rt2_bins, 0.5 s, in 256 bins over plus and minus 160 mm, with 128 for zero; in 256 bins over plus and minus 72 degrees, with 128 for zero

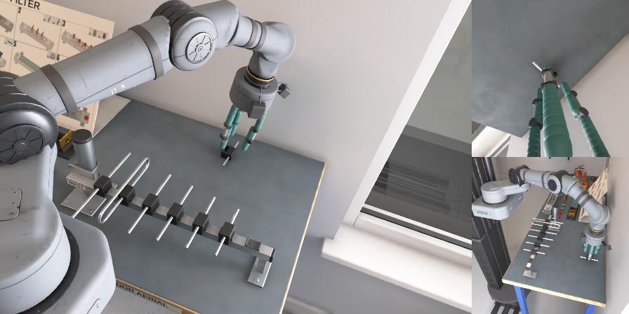R 640 -88 912, 1 18 -98, 2 98 18, 50. Base. Camera -102 -303 1586, 70 19 -69, 37 -92 11

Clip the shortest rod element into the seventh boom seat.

0 128 129 101 128 128 129 155 128 128 128
